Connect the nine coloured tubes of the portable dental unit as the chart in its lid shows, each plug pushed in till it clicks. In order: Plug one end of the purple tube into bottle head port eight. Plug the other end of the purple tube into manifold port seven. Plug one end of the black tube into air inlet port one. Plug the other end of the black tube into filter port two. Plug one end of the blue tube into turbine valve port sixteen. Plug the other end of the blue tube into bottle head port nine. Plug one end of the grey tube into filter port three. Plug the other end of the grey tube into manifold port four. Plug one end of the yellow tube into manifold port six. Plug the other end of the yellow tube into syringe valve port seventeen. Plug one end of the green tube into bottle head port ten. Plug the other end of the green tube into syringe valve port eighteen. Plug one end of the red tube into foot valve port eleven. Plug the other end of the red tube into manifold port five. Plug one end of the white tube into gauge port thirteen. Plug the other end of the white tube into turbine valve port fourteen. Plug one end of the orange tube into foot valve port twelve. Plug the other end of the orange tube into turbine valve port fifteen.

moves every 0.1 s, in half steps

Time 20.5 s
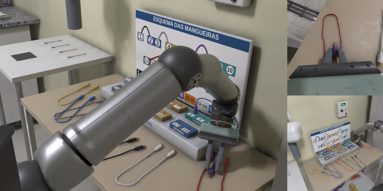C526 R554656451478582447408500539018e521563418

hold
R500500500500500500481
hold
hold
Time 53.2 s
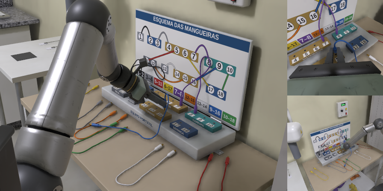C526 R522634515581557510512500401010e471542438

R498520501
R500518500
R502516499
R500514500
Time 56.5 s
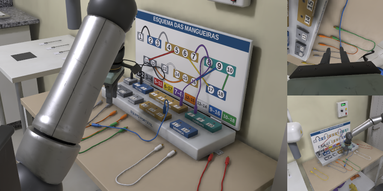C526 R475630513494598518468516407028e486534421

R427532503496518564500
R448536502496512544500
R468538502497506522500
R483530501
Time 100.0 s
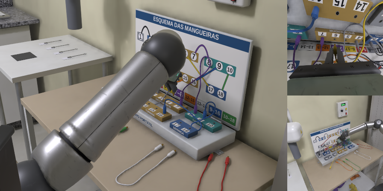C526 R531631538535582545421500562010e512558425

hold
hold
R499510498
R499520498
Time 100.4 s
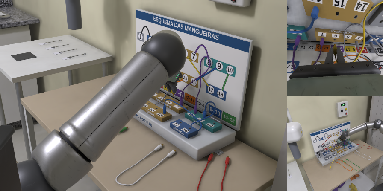C526 R531632538535582545421500562010e512558425

R499522498
R498518501e507512502
R500516500
R502516499
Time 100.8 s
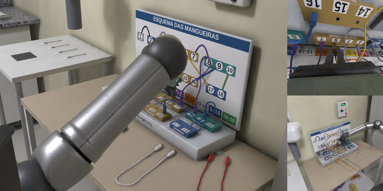C526 R531636538535582545421500562010e514560425

R500514500
R500516500
R500520500498500501500
R500520500
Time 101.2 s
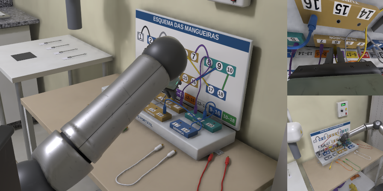C526 R531638538536581546421500562010e514561426

R500524500
R500526500
hold
hold
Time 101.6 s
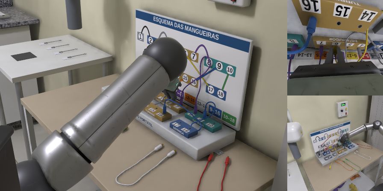C526 R531640538536581546421500562010e513561426

R499508498
R499502498
R499500498
hold
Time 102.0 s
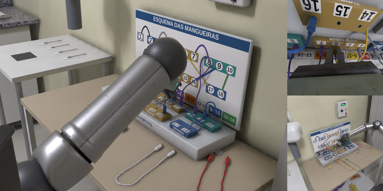C526 R531640538535582545421500562010e513561426

hold
R499500498498500501513
hold
hold
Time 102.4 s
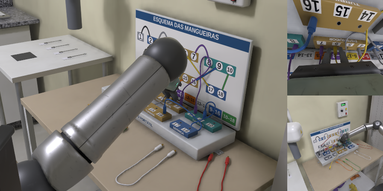C526 R531640538535582545421500562023e514561426

hold
R497492500500500500504
R492478493
R484464489
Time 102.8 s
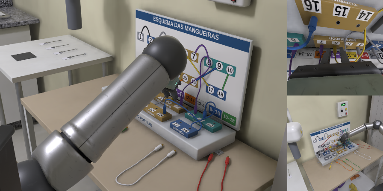C526 R530637537535582545421500562027e513560425

R475454487501502502500e492472483
R456452489501508512500e491474485
R435454494502518526500e490480493
R414466506502528539500e487494510
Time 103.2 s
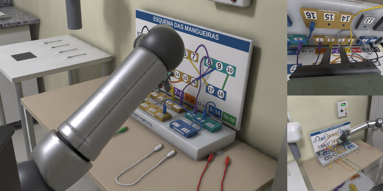C526 R520627535530585544426491567027e511554422

R397484516499538551500e487510525
R384498526497544558500e484526542
R384504533494546558500e479534551
R388510538488548557500e471542560
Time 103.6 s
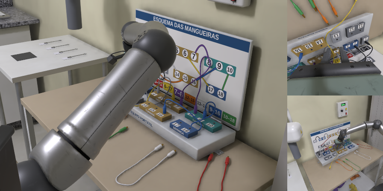C526 R496625540506593536460469586027e507558431

R388514541484548555500e464548565
R391518538482546552500e463552564
R402522533478544547500e461552558
R418526528481536537500e463546551
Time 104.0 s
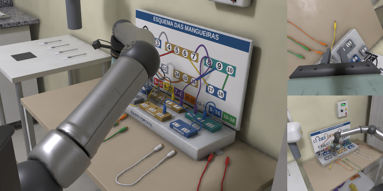C526 R472629549479595525506476597027e498569445

R430530524485526527500e469542542
R448532517489516516500
R465534514496508508500
R480524507500502503500
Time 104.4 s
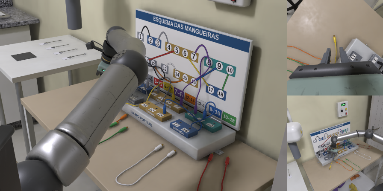C526 R460636553469593521523486596027e493577451

hold
R500502500500500500500
hold
hold
R494510505500498500495
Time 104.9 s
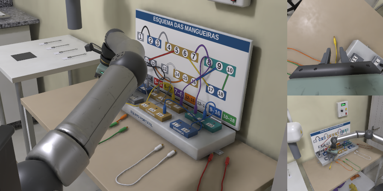C526 R459637553469593520523487596027e492578452

R485524509501496502500
R477540513501492504500
R475550514501488504500
R478556514501488504500
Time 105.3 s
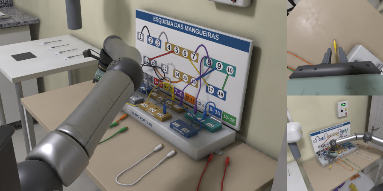C526 R455645556465592519517487598022e489584456

R483554511501492504500
R492546506501496502500
R497532502
R500516500
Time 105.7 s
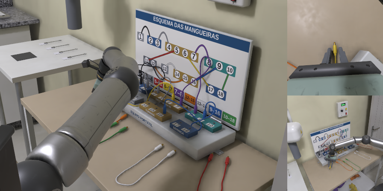C526 R452655557463591518513487598022e487591458

hold
R500500500
R500500500500500500477
hold
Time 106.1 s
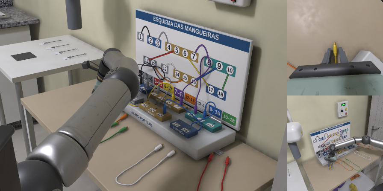C526 R453656557463591518514486598015e487591458

hold
hold
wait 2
R500482500
R503462498e507486492
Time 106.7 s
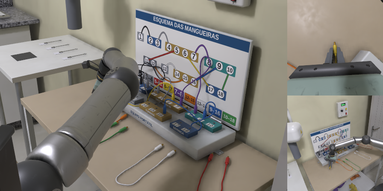C526 R453655557463591518514486598010e487590458

R508446494
R514438489
R525428480502498493500
R542424470507496482500
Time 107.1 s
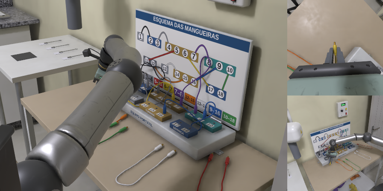C526 R456641555465592518513485598010e490582454

R560428456508492468500e533414447
R574434446511490459500e532406437
R584444438512490453500e526402429
R588456435509490450500e515408428
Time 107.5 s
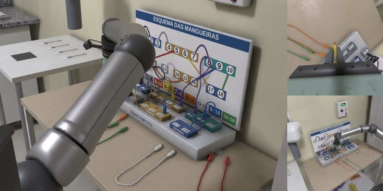C526 R472626543492596526500474597010e497561441

R593466434505490451500
R594472432505488451500
R595478430502488450500e492428430
R595482430501492452500e487438437
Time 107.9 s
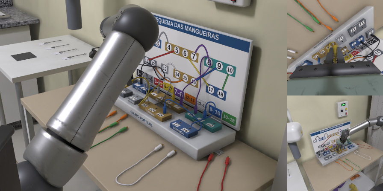C526 R490620530521593530483473595010e497543425

R598486430499492450500e479444443
R596490428498492448500e475452451
R595494430497494450500e475462461
R596500431495494451500e480472470
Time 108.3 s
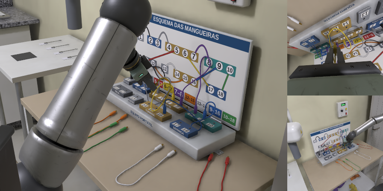C526 R514618512557576532467485593010e492532413

R587510436493496455500e488484484
R576520444494498462500e499496496
R557534459496500475500
R541546471497500487500
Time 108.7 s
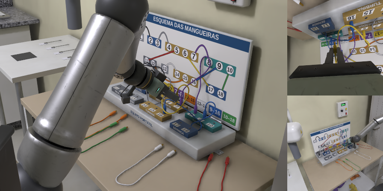C526 R531622500575559531463499593010e492531411

R522548483
R510542493
R503524498
R500508500
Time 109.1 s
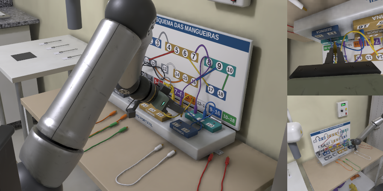C526 R535631497576557531462500593010e495535414

hold
hold
R500510500501500494500
R499520498503500490500
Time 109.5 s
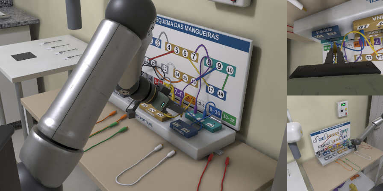C526 R534631497577556531462500593010e496535415

R498524501
R500520500
R500516500
R500516500
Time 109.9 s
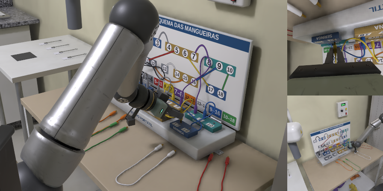C526 R534636497578554531463500593010e497538418

R500514500
R500516500
R500518500
R500518500
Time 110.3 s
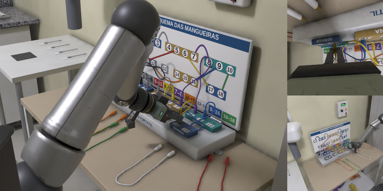C526 R534638497579553532463500593010e498540420

R500522500
R500522500
R500516500
R500514500
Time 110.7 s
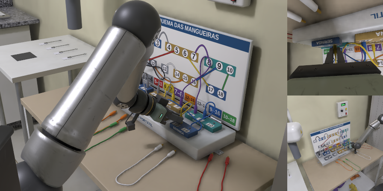C526 R534639497579552532463500593010e498541420

R500508500
R500502500
R500500500
hold
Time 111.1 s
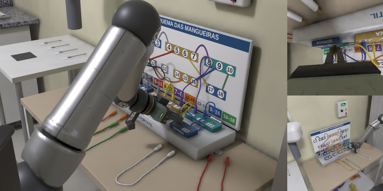C526 R534639497578553531463500593010e498540420

hold
R500500500500500500514
hold
hold
